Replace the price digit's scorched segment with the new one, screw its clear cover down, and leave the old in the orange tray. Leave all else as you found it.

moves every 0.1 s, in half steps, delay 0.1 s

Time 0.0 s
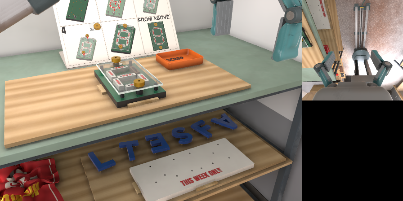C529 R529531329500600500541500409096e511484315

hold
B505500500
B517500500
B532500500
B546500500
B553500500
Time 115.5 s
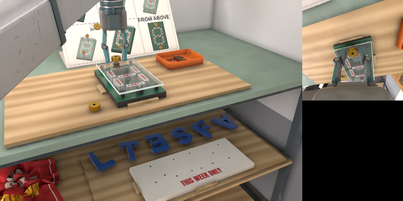C529 R474574441500600500595500531037e468521417

R500500500500350500500
R500500500500350500500
R500500500500350500500
R500500500500350500500
R500500500500350500500
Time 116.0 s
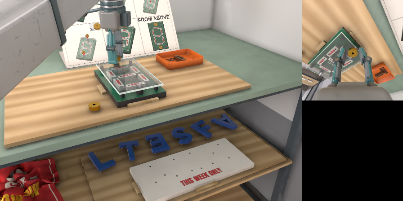C529 R474574441500600500513500599037e468521417

R500500500500348500500
R500500500502348501500
R500500500502366501482
R500500500500450500500
R500500500500544500500
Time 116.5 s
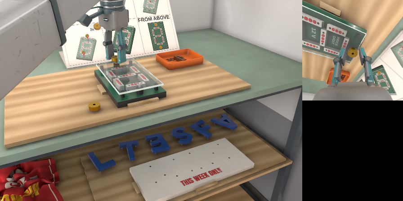C529 R474574441500600500420500560037e468521417

R500500500500614500500
R500500500500642500500
R500500500500648500500
R500500500500650500492
R500500500500650500500
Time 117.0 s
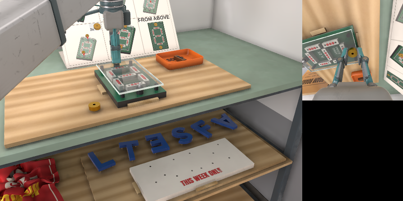C529 R473574441500600500491500600025e468521417

R500500500500650500500
R501500498500650500500
R501500498500650500500
R501500498500652500500
R501500498500652500500
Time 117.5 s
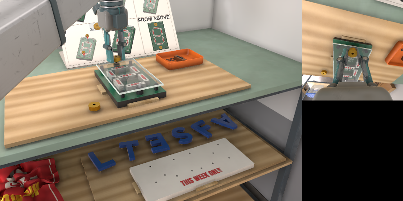C529 R474574441500600500586500552025e468521417

R501500498500650500500
R501500498499650502500
R501500498499650502500
R499500497500650500500
R499500497500650500500
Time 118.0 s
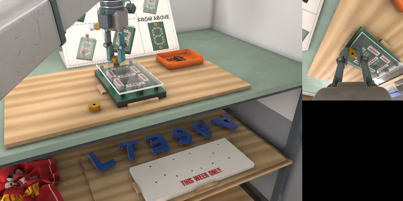C529 R474574441500600500584500445025e468521417

R498500499499650502500
R498500499499652502500
R498500499500652500500
R500500500500650500500
R500500500500650500500
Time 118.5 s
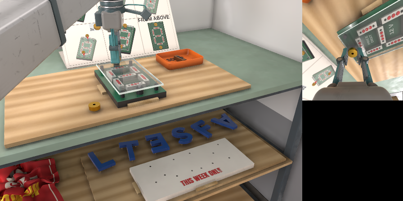C529 R474574441500600500487500401025e468521417

R500500500500650500500
R500500500500650500500
R500500500500650500500
R500500500500642500500
R500500500500602500500
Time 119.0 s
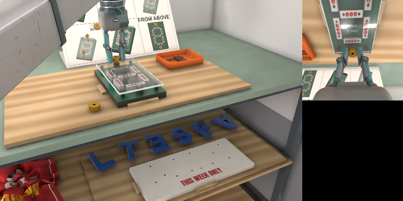C529 R474574441500600500405500468025e468521417

hold
hold
hold
R500500500500502500500
hold
hold
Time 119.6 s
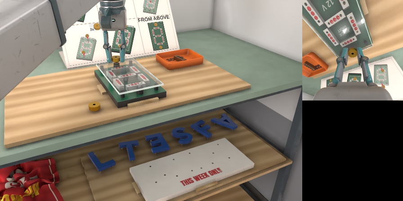C529 R474574441500600500400500501025e468521417

hold
R500500500500450500512
R500500500500400500500
R500500500500364500500
R500500500500354500500
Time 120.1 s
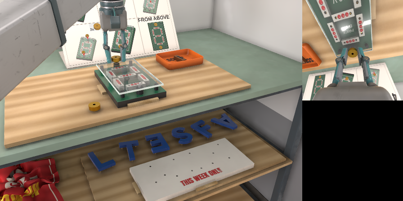C529 R474574441500600500405500468033e468521417

R500500500500350500500
R500500500500350500500
R500500500500350500500
R500500500500350500500
R500500500500350500500
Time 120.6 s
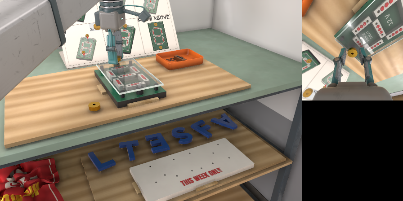C529 R474574441500600500487500401037e467521417

R500500500500350500500
R500500500500348500500
R500500500500348500500
R500500500500350500500
R500500500500350500500
